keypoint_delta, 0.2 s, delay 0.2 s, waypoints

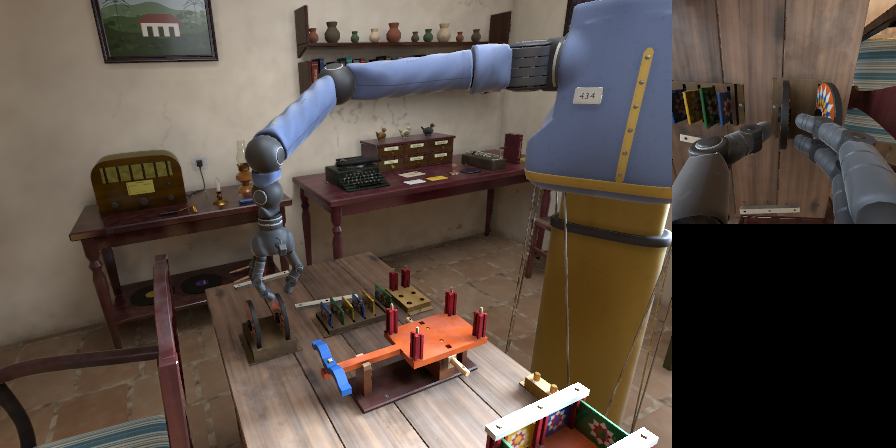R -175 518 927, 1 100 0, -92 1 -39, 28, tips 0 -26 177, 15 24 178, -15 24 178. Base. Camera 676, -1 34 94, 100 4 0

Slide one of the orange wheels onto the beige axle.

R500502500503501502495501498t500500500i500500500m500499500 B500500500
